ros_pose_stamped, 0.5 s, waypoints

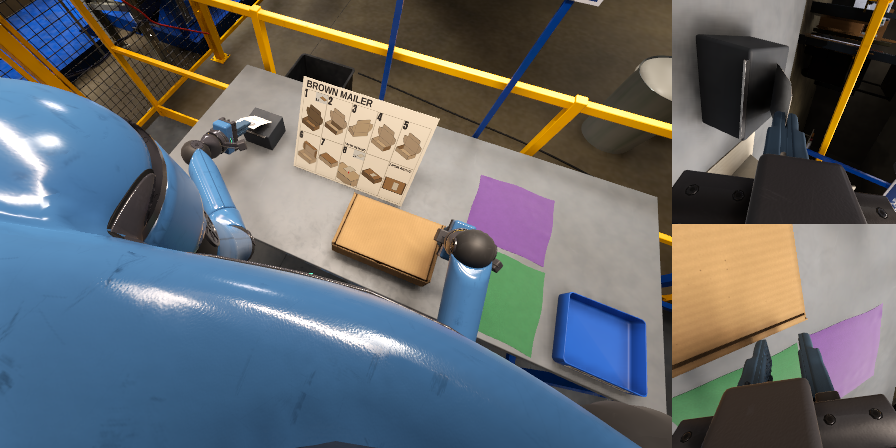R 438 -147 138, 47 1 -88, 88 0 47, 30. L 556 579 131, 93 0 -38, 38 0 93, 0. Base. Camera 84 25 813, 36 17 -92, 42 -91 0
right_pose: {position: {x: 0.4381, y: -0.1467, z: 0.1380}, orientation: {x: 0.684, y: 0.688, z: 0.174, w: 0.168}}
right_gripper: {position: 0.0302}
left_pose: {position: {x: 0.5564, y: 0.5792, z: 0.1314}, orientation: {x: 0.585, y: 0.589, z: 0.395, w: 0.394}}
left_gripper: {position: 0.0003}
base: {forward: 0.0000, left: 0.0000, turn_left: 0.000}

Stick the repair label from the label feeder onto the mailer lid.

right_pose: {position: {x: 0.4380, y: -0.1468, z: 0.1380}, orientation: {x: 0.684, y: 0.688, z: 0.174, w: 0.168}}
left_pose: {position: {x: 0.5495, y: 0.5725, z: 0.1738}, orientation: {x: 0.610, y: 0.614, z: 0.354, w: 0.355}}
left_gripper: {position: 0.0004}
base: {forward: 0.0000, left: 0.0001, turn_left: 0.000}
